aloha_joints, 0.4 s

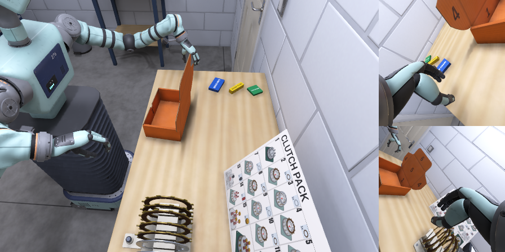R joints 6 72 38 125 114 -84 28, 421 -360 268, 33 17 -93, 83 42 37, 26, tips 13 20 104, 18 59 105, 4 59 105. L joints 49 41 -3 83 84 -103 20, 612 304 101, -1 2 -100, -89 46 1, 44, tips 12 -11 104, 18 -67 105, 3 -68 105. Torso joints 230. Base. Camera 691 -652 745, -6 63 -77, 100 7 -1
[0.858, 0.709, -0.059, 1.447, 1.461, -1.803, 0.353, 0.55, 0.012, -0.011, 0.104, 0.018, -0.067, 0.105, 0.003, -0.068, 0.105, 0.106, 1.258, 0.663, 2.179, 1.994, -1.463, 0.492, 0.32, 0.013, 0.020, 0.104, 0.018, 0.059, 0.105, 0.004, 0.059, 0.105, 0.230, 0.000, 0.000, 0.000]

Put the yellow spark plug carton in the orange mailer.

[0.862, 0.706, -0.055, 1.423, 1.458, -1.793, 0.331, 0.55, 0.012, -0.011, 0.104, 0.018, -0.067, 0.105, 0.003, -0.068, 0.105, 0.122, 1.271, 0.638, 2.179, 1.982, -1.453, 0.503, 0.32, 0.012, 0.020, 0.105, 0.018, 0.059, 0.105, 0.003, 0.059, 0.105, 0.230, 0.035, 0.038, -0.078]
